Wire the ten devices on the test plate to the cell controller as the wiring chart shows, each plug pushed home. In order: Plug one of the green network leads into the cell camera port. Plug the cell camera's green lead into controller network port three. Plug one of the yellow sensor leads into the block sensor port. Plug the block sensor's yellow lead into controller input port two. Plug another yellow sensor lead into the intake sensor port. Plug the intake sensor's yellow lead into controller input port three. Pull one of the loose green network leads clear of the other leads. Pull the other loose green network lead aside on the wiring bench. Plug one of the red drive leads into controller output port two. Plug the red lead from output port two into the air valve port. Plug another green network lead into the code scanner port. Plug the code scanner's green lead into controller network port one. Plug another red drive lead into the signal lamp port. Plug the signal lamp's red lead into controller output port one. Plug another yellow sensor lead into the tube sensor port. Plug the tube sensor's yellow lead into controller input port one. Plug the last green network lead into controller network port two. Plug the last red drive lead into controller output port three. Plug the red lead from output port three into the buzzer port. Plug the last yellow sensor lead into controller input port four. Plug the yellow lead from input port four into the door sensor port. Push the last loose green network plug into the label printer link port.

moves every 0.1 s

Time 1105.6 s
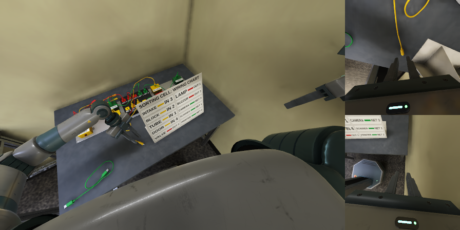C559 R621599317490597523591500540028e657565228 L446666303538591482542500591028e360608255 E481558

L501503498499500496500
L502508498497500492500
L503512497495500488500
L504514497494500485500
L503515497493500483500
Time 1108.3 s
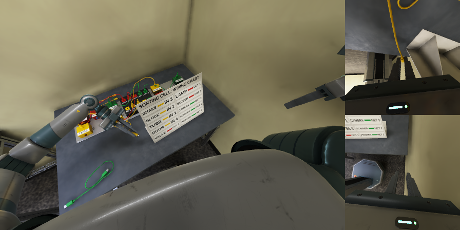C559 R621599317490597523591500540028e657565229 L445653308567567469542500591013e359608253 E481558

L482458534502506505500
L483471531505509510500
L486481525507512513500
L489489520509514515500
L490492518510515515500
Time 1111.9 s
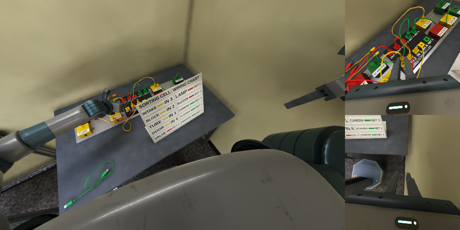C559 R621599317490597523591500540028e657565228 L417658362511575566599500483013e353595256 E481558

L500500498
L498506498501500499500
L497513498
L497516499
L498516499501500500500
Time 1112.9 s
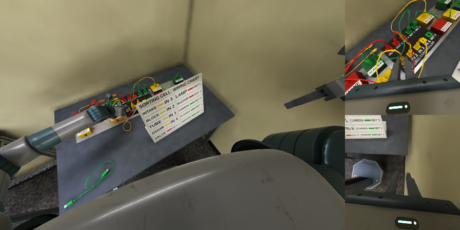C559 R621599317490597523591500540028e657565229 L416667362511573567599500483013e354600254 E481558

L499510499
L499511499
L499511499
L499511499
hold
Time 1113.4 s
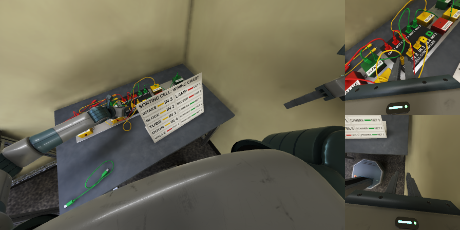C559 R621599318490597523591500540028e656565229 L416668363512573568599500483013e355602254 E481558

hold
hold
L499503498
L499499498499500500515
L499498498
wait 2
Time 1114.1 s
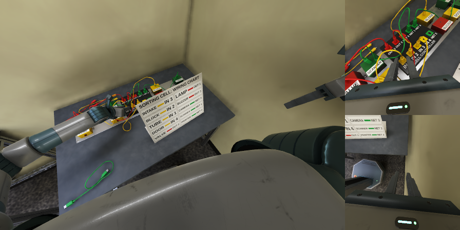C559 R621599317490597523591500540028e657565228 L416668362512573567599500483028e355601253 E481558

L500495497
L499485493
L497472487
L495459477e482477488
L494452468500499500500
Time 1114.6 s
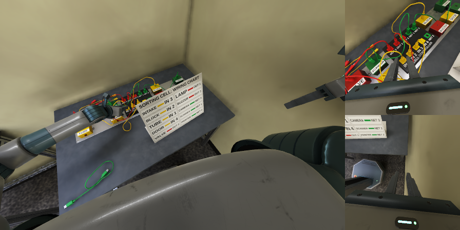C559 R621599317490597523591500540028e657565228 L416660358511573567599500483028e351597251 E481558

L492456462500494500500
L492465461499489500500
L493478466499483500500
L494487472499479500500
L495492477500477500500e510515507
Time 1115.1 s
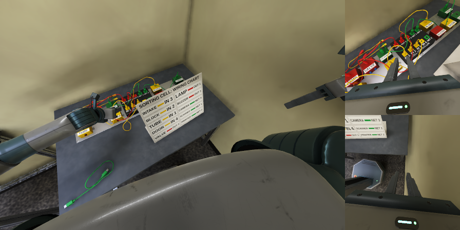C559 R621599317490597523591500540028e657565229 L413647344500574567600500500028e347594245 E481558

L494494479500476500500
L494495479499476500500
L495496479497477500500
L495497479495477499500
L495499479494477498500
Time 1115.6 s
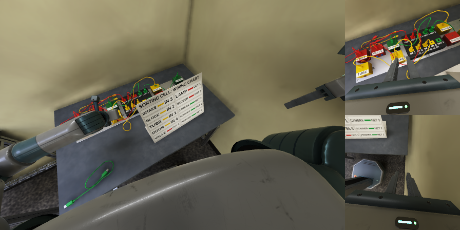C559 R621599317490597523591500540028e657565229 L411645335478576562594500533028e353601250 E481558

L495500479493477497500e514506522
L495500479493478497500e511497524
L495500480493478496500e507491524
L495501480493478496500e506490522
L494502480493478495500e504489519
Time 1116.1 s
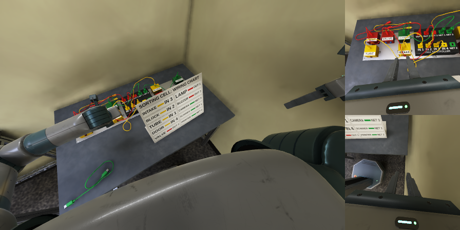C559 R621599317490597523591500540028e657565228 L409645327465582545578500562028e357601259 E481558

L495502479493478494500e502488516
L495502480494478494500e500488513
L495502480494479493500e499488509
L494502480495479493500e497487506
L494502479495479493500e495487503
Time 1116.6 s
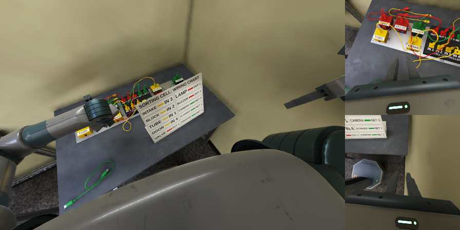C559 R621599317490597523591500540028e657565228 L407646319462589525555500583028e357596263 E481558

L494502479496478493500e493486501
L494502480496478492500e491485498
L494502480497478492500e490485495
L494502480497479491500e490491490
L494502480498479491500e490497485
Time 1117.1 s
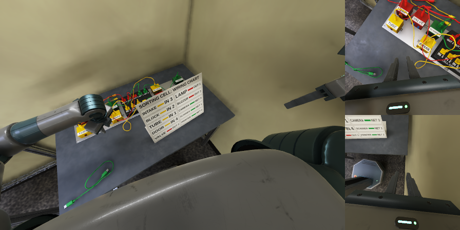C559 R621599317490597523591500540028e657565228 L404647310467594509526500597028e353590262 E481558

L494502480498479491500e491501482
L494502480499478491500
L494502480499478491500
L493502480500478492500
L493501480501479492500
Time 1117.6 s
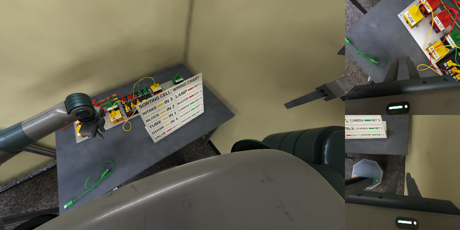C559 R621599317490597523591500540028e657565228 L402648302479598499494500600028e349591253 E481558

L493501480501479492500
L493501480502479491500
L494502480502479491500
L493501480503479492500
L493501481503479492500
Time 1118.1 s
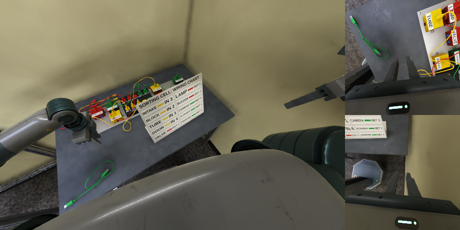C559 R621599317490597523591500540028e657565229 L400649295492600497463500593028e344590239 E481558

L493501481504479493500
L494501483504481493500e494501463
L495500486504484494500e502516465
L496500488503487495500e510534466
L495500488503487496500e519547465
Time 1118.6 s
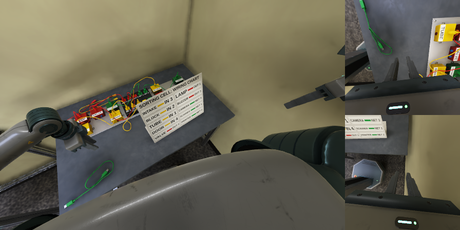C559 R621599317490597523591500540028e657565229 L397649288502600501440500580028e342594223 E481558

L494501487504486496500e526554463
L493501485504484496500e531555462
L492501483505482496500e536555459
L491501480506481495500e539550456
L490503475508483494500e532533443
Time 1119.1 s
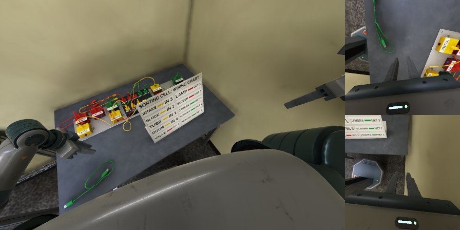C559 R621599317490597523591500540028e657565229 L395650282508599509423500563028e355616206 E481558

L490505471509487494500e524515432
L492507469511491493500e529510426
L498510468512495493500e545519425
L502514467513497492500e565529427
L509520466515499492500e579528426
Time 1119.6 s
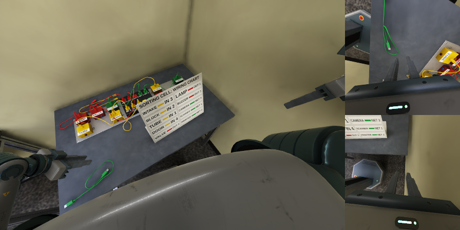C559 R621599318490597523591500540028e657565229 L393653270518595527415501553028e372625176 E481558

L517527465516500491500e588519423
L522530467515500492500e589513433
L524530472510499495500e578508450
L519523480506499498500e556504470
hold
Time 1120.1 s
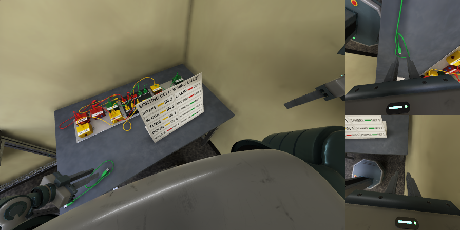C558 R621599318490597523591500540028e656565230 L401665258527586544415500552028e405631151 E481558

L504506496
hold
hold
hold
hold
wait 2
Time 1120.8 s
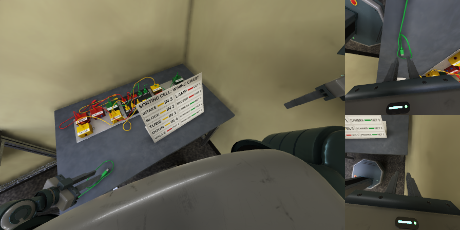C559 R621599318490597523591500540028e657565229 L402666257526586544415499552028e408631149 E481558

L499500502
hold
hold
hold
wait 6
L500504501503500497494
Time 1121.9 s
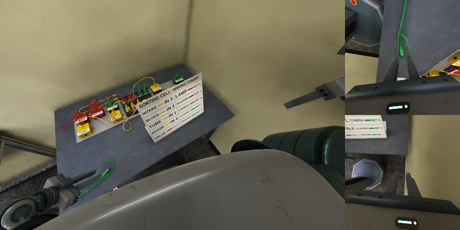C559 R621599318490597523591500540028e657565229 L402666257526586544415499552028e408631149 E481558

L501508503506501495500
L502512504510502492500
L502514505514502491500
L502515504516502490500
L501516503516502490500
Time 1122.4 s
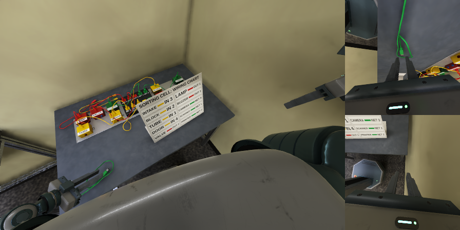C559 R621599318490597523591500540028e657565229 L403671259537575555416501555022e415631146 E481558

L500515503516501490500
L499515502514501491500
L499516501510501494500
L500517500
L500512500
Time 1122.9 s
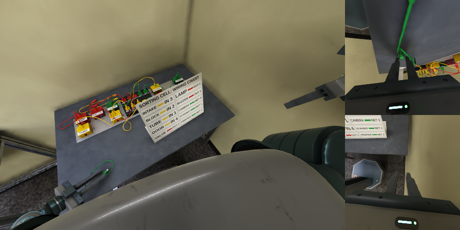C559 R621599318490597523591500540028e657565229 L403678260546559567418500557022e422633146 E481558

hold
L499502500
hold
L499501500500500500490
L499501500500500499490
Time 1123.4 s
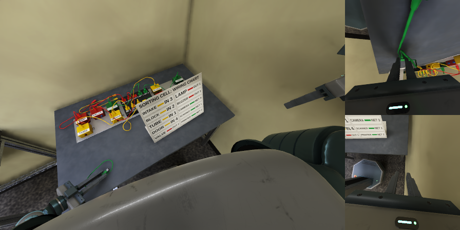C559 R621599318490597523591500540028e656565229 L403679260546559567418500557014e422633147 E481558

L499500500500500499492
L499500500500500500493
L499500500499500500493
L499501500500500500493
L499501500500500500500
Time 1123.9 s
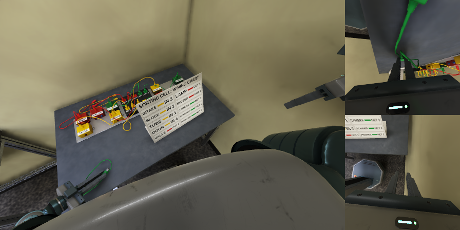C559 R621599318490597523591500540028e656565229 L403679260546558567418501557013e422633147 E481558

hold
hold
L500487501499501501500
L500474503498504502500
L500466504496510503500
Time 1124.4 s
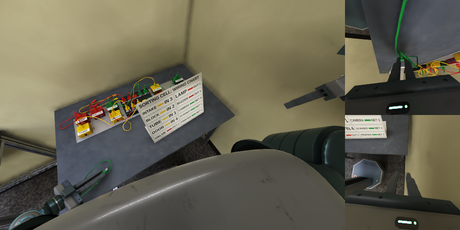C559 R621599318490597523591500540028e656565229 L403674260547560565419500559013e420632146 E481558

L501467504495516504500
L501471503494520505500
L501476503494522506500
L501479503494522507500
L501480504494522507500
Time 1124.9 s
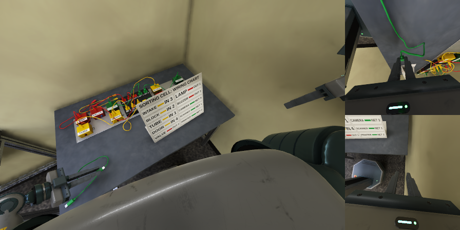C559 R621599318490597523591500540028e657565229 L404663262557570544439500580013e396627152 E481558

L501481505494522507500
L502481506495522508500
L502481507496522508500
L503482508496522509500e455488543
L503482509497522509500
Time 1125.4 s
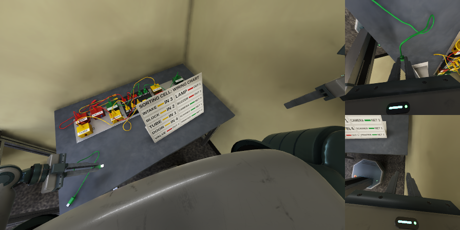C559 R621599318490597523591500540028e657565229 L406655265558579519468500595013e373622167 E481558

L503483510498522509500
L504484511498522509500e458478548
L504485512499521509500e460475549
L505485513500521509500e462472550
L505486513500521509500e471479551
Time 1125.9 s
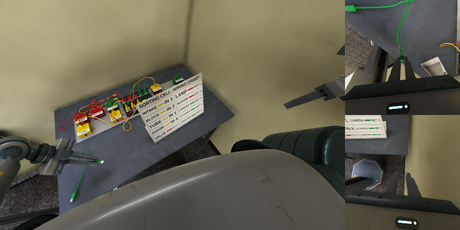C559 R621599317490597523591500540028e657565229 L408649270549587499500500600013e356613189 E481558

L506487514501522509500e476481553
L506489514501522509500e480482553
L506490515502522509500e484482552
L506491516503521509500e487482551
L507491516504521509500e490482549
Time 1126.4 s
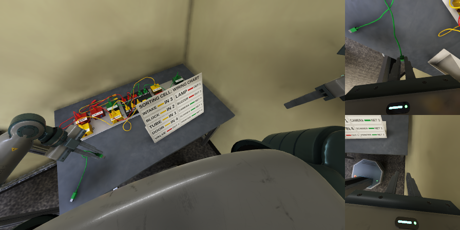C559 R621599317490597523591500540028e657565229 L410645276534593488532501595013e348606211 E481558

L507492516504521508500e492482548
L507493516504521508500e494481546
L507494517505522508500e496480545
L507495517506522508500e497479543
L507496517506522507500e498478540
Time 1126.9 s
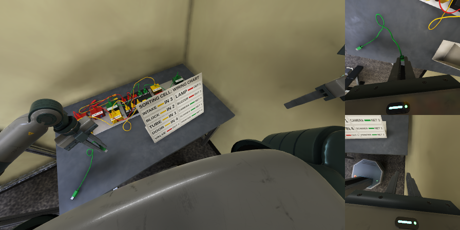C559 R621599317490597523591500540028e657565229 L413642284518597486561501579013e345597231 E481558

L507497517506521507500e499477538
L507497517507521506500e500476535
L507497517508521506500e504483532
L507498517508522506500e504486529
L507498517508522505500e504486526
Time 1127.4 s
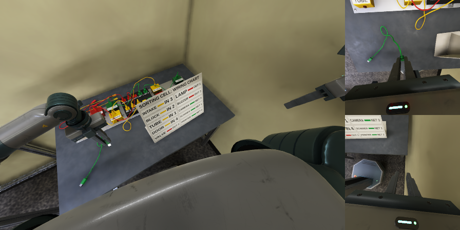C559 R621599317490597523591500540028e657565229 L416642292504600492583501556013e346589246 E481558

L507499518508522504500e505489523
L507499518509521504500
L507499517509521503500
L507499517510522503500
L507499517510522502500
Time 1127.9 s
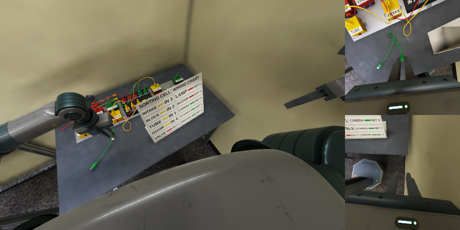C559 R621599317490597523591500540028e657565228 L420642299498600505596500527013e348587254 E481558

L507499517510522502500
L507499517510521501500
L507499517510521501500
L507499517510522500500
L507499517510522499500
